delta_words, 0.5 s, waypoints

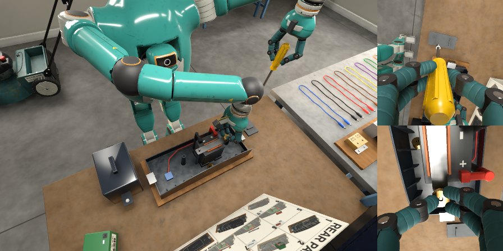R 177 582 350, -1 100 1, -46 -1 89, 5, tips 0 -10 142, 12 12 144, -12 13 146. L 326 377 532, 0 100 0, 61 0 -79, 13, tips 0 16 145, 12 -12 145, -12 -16 146. Base. Camera 742, 5 83 55, 100 -6 0

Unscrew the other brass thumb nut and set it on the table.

R right 1 down 5 cw 20 open 28t500482504i500512502m500509501 L right 1 close 13t500479490i500513494m500521491 B500500500
